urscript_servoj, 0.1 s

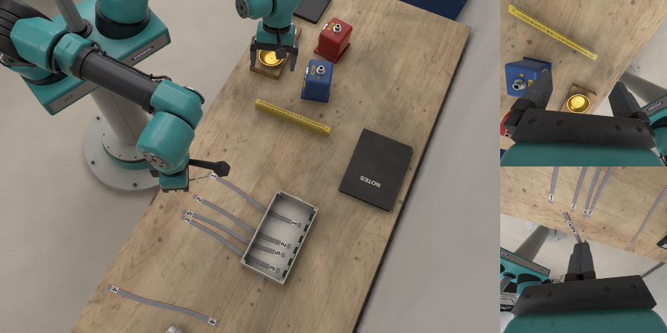R joints -22 49 59 -19 81 -28, 740 -79 245, -1 0 -100, 81 -58 -1, 0. L joints 1 21 106 -9 41 -42, 591 319 172, 22 -23 -95, -72 -70 1, 94. Camera 1109 -176 1144, -30 24 -92, 63 78 0
servoj([-0.3852, 0.8559, 1.0266, -0.3263, 1.4148, -0.4840]) # right
rq_move(255) # right
servoj([0.0097, 0.3606, 1.8568, -0.1611, 0.7100, -0.7360]) # left
rq_move(0) # left

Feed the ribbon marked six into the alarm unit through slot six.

servoj([-0.3976, 0.9289, 0.9692, -0.3215, 1.4025, -0.1105]) # right
